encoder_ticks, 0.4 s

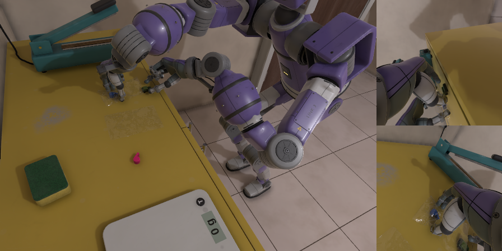R joints 140 -12 -102 26 -109 105 -74, 698 -48 14, 0 -1 -100, 27 -96 1, 47, tips 13 14 124, 23 76 125, 6 76 125, -10 40 65. L joints 93 28 -53 122 34 -62 -40, 589 -39 19, 87 -6 -49, 7 100 1, 21, tips 15 -22 124, 15 -72 125, 6 -43 73, -10 -40 65. Torso joints 185. Camera 781 569 488, -34 -61 -71, -90 43 7
3636,1915,887,2344,804,3240,1207,47,13,14,124,23,76,125,6,76,125,-10,40,65,3110,2365,1450,3439,2435,1342,1598,21,15,-22,124,15,-72,125,6,-43,73,-10,-40,65,185

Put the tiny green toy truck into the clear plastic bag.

3632,1912,885,2338,803,3238,1205,46,15,16,124,24,78,126,6,76,125,-10,40,65,3102,2367,1445,3430,2434,1359,1589,22,15,-21,125,15,-72,126,6,-43,74,-10,-40,67,185
